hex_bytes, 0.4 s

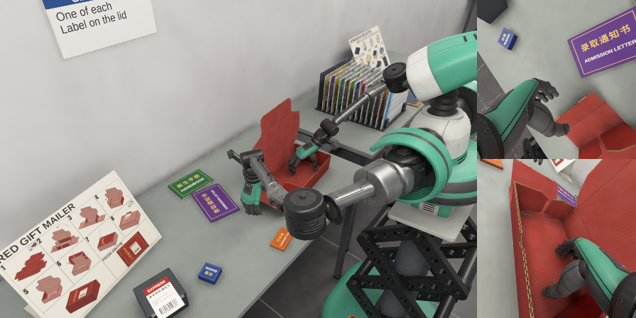R 236 913 1149, -2 100 0, -98 -2 -21, 84, tips 15 -3 124, 21 95 126, 4 96 125, -13 96 121, -27 94 107. L 25 831 890, 44 77 46, 54 -63 56, 65, tips 15 -6 125, 21 -85 125, 4 -87 125, -12 -86 122, -27 -88 109. Base. Camera 930, -3 59 81, 100 6 0

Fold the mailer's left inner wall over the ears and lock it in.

80080080080080080047E80481080680080080080080080080080080080080080081B7E988E6FB8107EF7688007C38007FF8468008038528017FD852800801864801800800800
